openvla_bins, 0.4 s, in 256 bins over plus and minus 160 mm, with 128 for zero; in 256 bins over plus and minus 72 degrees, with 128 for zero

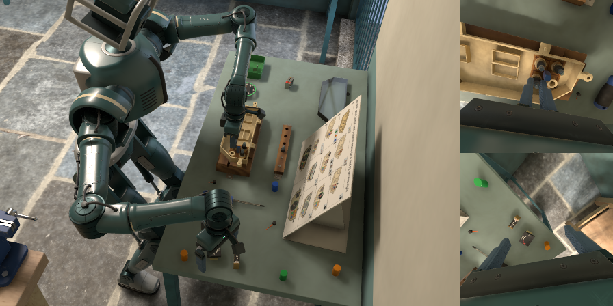R -32 260 1268, -3 67 74, -66 55 -52, 110. L 13 -36 1649, -3 68 73, -21 71 -67, 13. Base. Camera 1256, 3 -68 -74

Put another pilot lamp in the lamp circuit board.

128 128 128 128 128 128 255 127 123 122 128 128 128 1 128 128 128
